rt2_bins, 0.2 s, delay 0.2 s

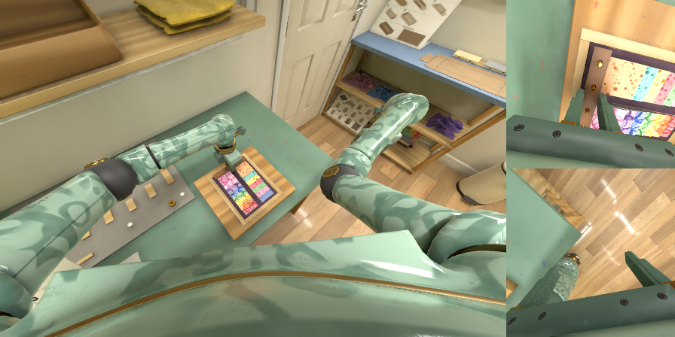R 438 -457 118, 0 0 -100, 0 -100 0, 110. L 473 44 63, 0 0 -100, -84 -54 0, 23. Base. Camera 109 -7 637, 51 -6 -86, -11 -99 0

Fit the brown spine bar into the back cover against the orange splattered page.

0 128 128 128 128 128 128 0 128 128 129 128 128 128 167 128 128 128
